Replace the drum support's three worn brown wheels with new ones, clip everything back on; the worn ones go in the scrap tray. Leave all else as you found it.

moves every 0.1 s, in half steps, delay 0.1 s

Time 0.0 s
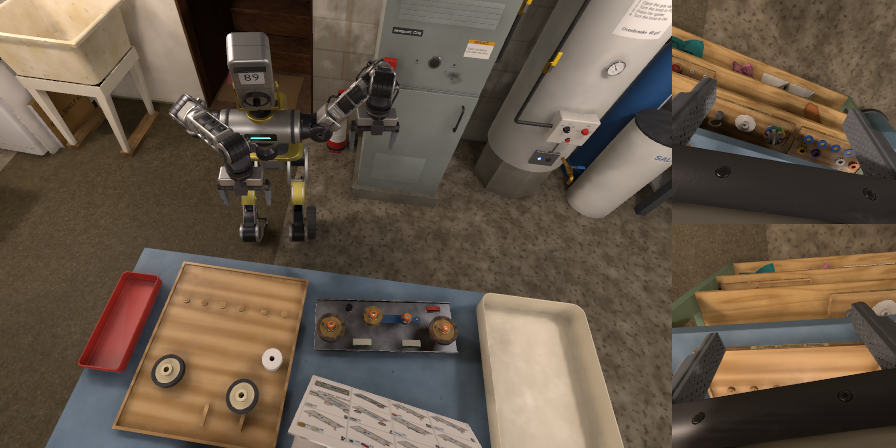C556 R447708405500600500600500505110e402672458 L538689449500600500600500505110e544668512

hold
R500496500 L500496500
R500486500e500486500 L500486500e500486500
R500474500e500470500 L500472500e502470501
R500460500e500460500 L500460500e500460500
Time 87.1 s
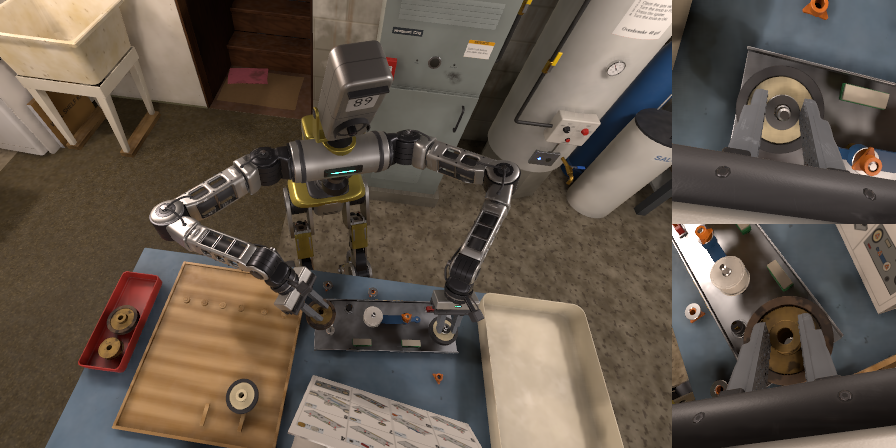C556 R503721328565571472461500408025e404690377 L591738323500591458400500499029e624675409

R439498525
R462500516
R484500506
R496500502
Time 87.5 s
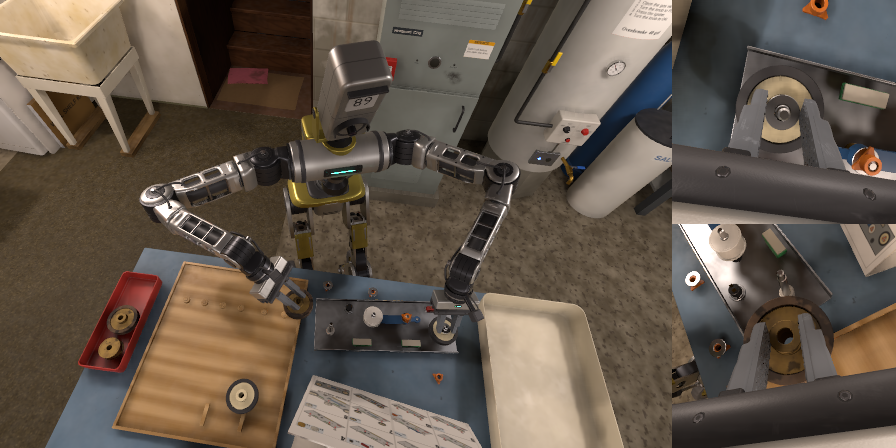C556 R489720334565571473461500408025e395691390 L591738323500591458400500499029e624675409

hold
hold
L500500500500500500519
hold
hold
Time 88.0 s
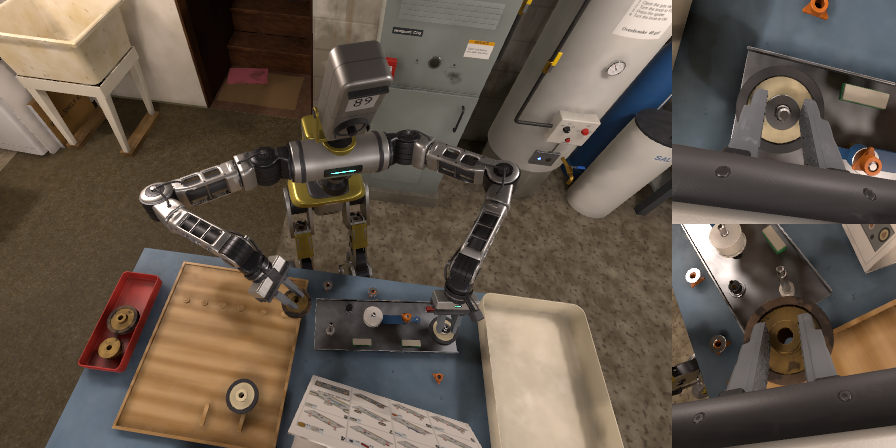C556 R489720334565571473461500408025e394691390 L591738323500591458400500499037e624675409

hold
R503498499501502498500 L500492500
R509496496505504496500 L500478500
R517492492511510490500 L498458499
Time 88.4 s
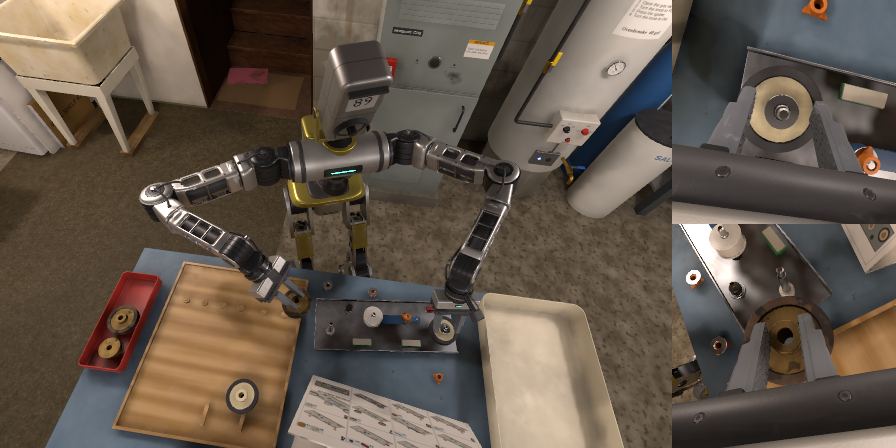C556 R489720334566570473460502408025e394691390 L591737323500591458400500499048e624675409

R526486488517516485500 L497440498500500504500
R532482487521520482500 L489440498497500512500
R535482486521520482500 L482458495495500523500
R536482485522520481500e516492479 L475472491495500530500
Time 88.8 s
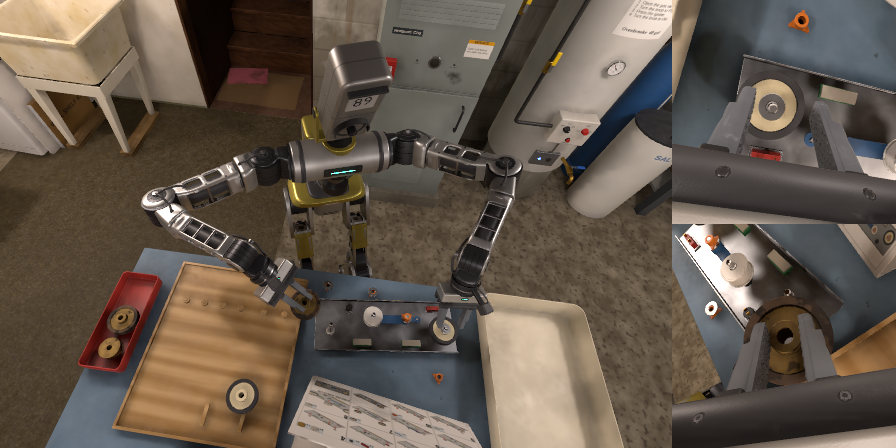C556 R495717331570566473450519415025e397691386 L589725323494590456400493499048e625672411

R536482485522522481500 L473478490496500533500
R536480485522522481500 L470480491495500535500
R534480484522522481500 L472482492495500535500
R534480484522520481500 L472480492495498535500
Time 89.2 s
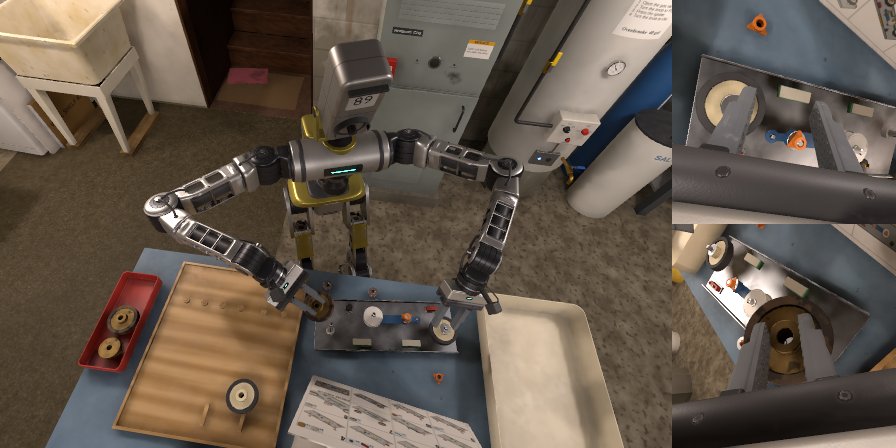C556 R503713328575560472442540430025e400689381 L583721321472584453405468500048e627674412

R535482486522520481500 L472478492494500536500
R534482484522522481500 L472478492494500536500
R534480484522522481500 L475478491493500533500
R534480484523520479500 L474476493493500533500
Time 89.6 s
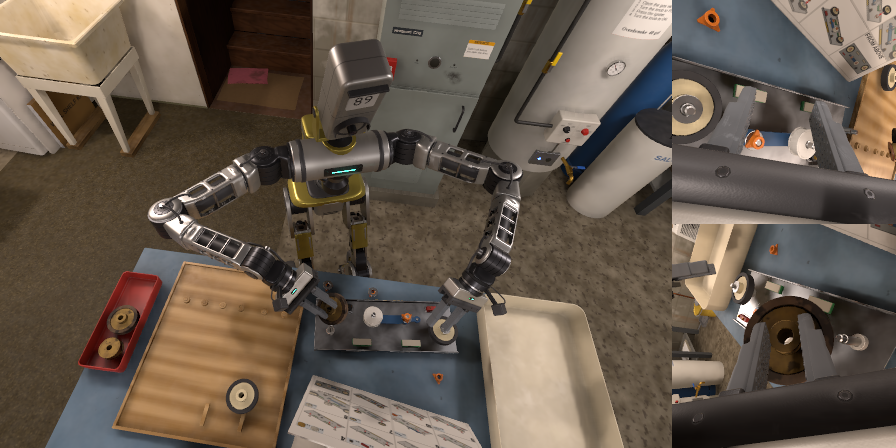C556 R511709324579554470439560448025e405689376 L577716319451571450417444501048e629680414

R534482484523520479500 L474476493495500535500
R534482484522522481500e521486482 L475476491495500535500
R534482484522522481500e521488482 L475476491495500535500
R534480484522522481500e521492482 L475476494495500535500
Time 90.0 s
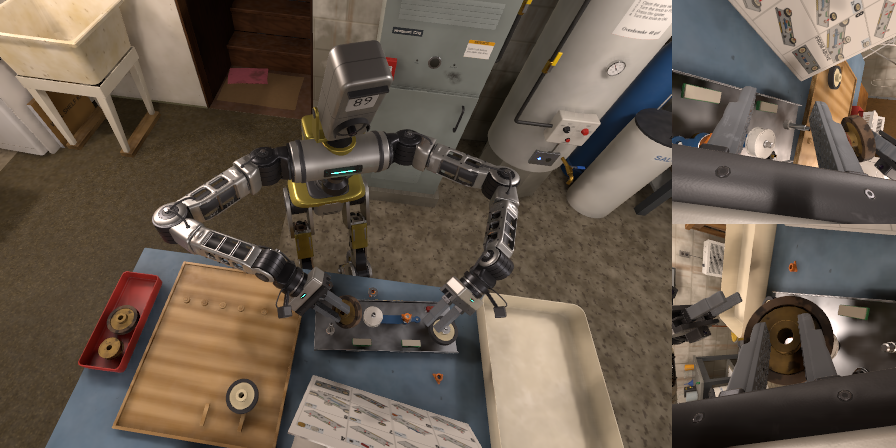C556 R519705321581547465443576469025e409688372 L571711317435554447435424504048e630686414

R534482484523520482500 L477474492493500533500
R534482484524520480500 L477476492493500533500
R532482483523522479500 L475476491495500535500
R531482484522522481500 L477476492495500535500
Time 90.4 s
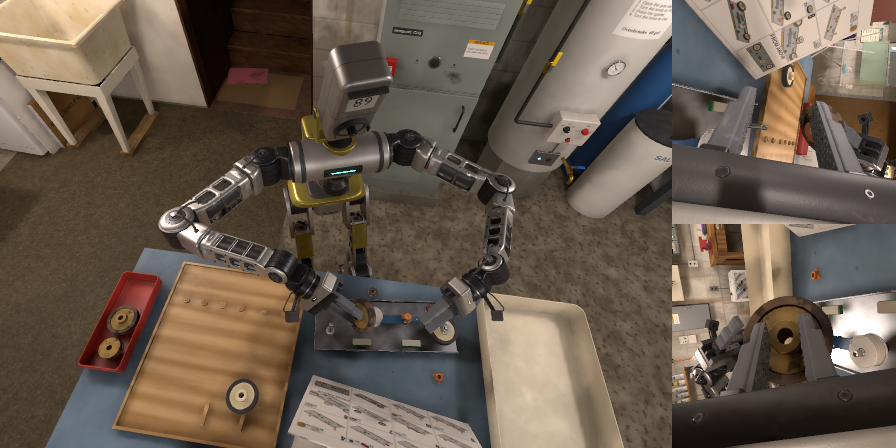C556 R526701317582541460452588493025e415686367 L566705315423533445457410507048e630693414

R531482484522522481500 L478474493494500536500
R532482483524522480500 L478474493494500536500
R532482483524520480500 L477474492493498533500
R532482483522520481500 L478476493494498532500
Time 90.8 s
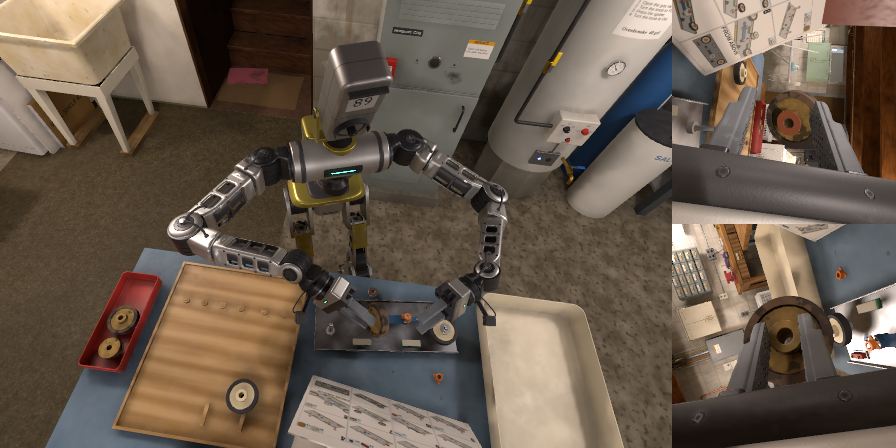C556 R534697313581537453467593516025e421686363 L561699313418508444482402511048e629702413

R531482484522520481500 L480476494496500533500
R526486488518518483500 L484480495496500528500
R518490490512514489500 L490486496495500518500
R509494494507508493500 L494492498498500511500
